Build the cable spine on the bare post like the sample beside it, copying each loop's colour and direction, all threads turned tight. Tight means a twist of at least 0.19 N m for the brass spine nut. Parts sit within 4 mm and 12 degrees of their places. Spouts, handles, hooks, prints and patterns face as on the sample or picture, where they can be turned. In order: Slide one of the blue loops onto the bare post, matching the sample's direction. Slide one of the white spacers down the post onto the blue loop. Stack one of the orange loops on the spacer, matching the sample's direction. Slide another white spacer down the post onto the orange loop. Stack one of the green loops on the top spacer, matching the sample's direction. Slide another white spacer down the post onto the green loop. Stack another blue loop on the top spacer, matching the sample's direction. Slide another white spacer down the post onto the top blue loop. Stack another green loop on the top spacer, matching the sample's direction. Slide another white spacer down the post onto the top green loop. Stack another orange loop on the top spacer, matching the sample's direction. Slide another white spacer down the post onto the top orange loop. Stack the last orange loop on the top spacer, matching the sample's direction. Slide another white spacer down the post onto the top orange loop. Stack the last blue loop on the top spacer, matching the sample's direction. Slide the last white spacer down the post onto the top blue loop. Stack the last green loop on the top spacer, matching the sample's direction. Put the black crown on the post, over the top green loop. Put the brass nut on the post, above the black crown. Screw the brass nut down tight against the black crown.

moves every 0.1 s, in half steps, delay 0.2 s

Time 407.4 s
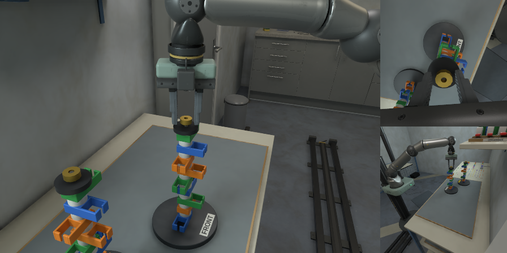C527 R497565382500600500599500510035e586521392

R500500500500392500500
R500500500500392500500
R502500501500392500500
R500500500501392498500e495510513
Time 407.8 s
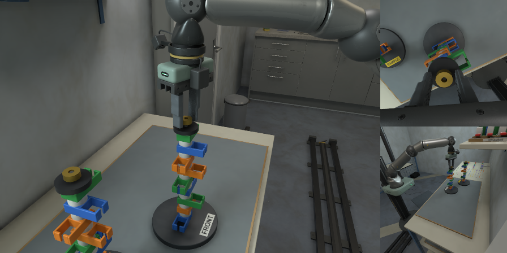C527 R497565382499600500560500580035e586521394

R500500500500392500500
R499502502500392500500
R500500500500392500500
R498500499500392500500
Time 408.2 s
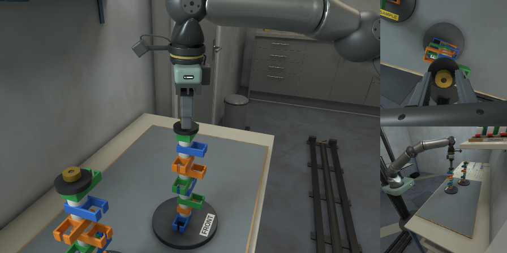C527 R497565382500600500482500598035e585522396

R500500500500392500500
R502500501500392500500
R501500498500394500500
R500500500500392500500
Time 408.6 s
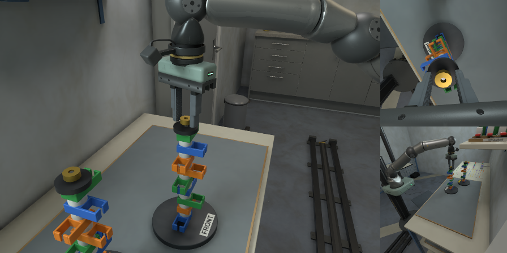C527 R497565382500600500416500554035e585523398

R500500500500392500500
R500500500500392500500
R500500500500392500500e497510510
R500500500500392500500
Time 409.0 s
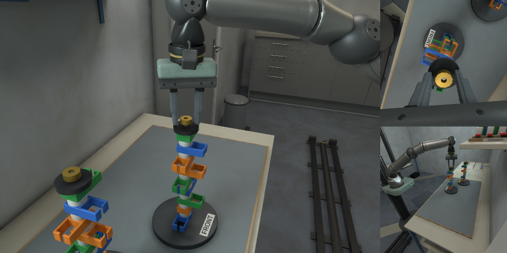C527 R497565382500600500403500475035e584524399

R499500502500392500500
R498500499500392500500
R500500500499400502500
R500500500499438502500
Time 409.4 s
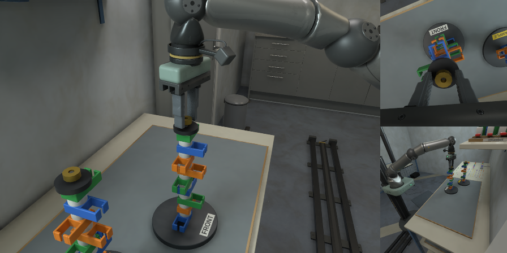C527 R497565382501600500453500412035e583526401

R500498500500478500500
hold
hold
R501500503
